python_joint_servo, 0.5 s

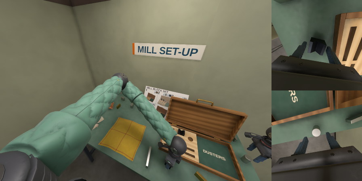R joints 57 75 -74 103 78 -76 -59, 676 -564 951, 0 0 -100, 100 -5 0, 62. L joints 88 14 -123 122 -111 64 4, 464 -83 894, 0 0 -100, 94 -35 0, 68. Torso joints 831. Base. Head 22 32. Camera 147 27 1611, 78 32 -54, 37 -93 -1
right.servo_j([0.993, 1.305, -1.290, 1.793, 1.354, -1.331, -1.026])
right.gripper.move(0.062)
left.servo_j([1.534, 0.238, -2.140, 2.128, -1.945, 1.109, 0.062])
left.gripper.move(0.068)
torso.move(0.831)
base.move(0.000, 0.000, 0.000)
head.move(0.384, 0.558)

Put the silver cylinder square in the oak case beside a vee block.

right.servo_j([0.996, 1.296, -1.325, 1.779, 1.349, -1.300, -1.027])
right.gripper.move(0.059)
left.servo_j([1.533, 0.242, -2.140, 2.131, -1.951, 1.105, 0.063])
left.gripper.move(0.018)
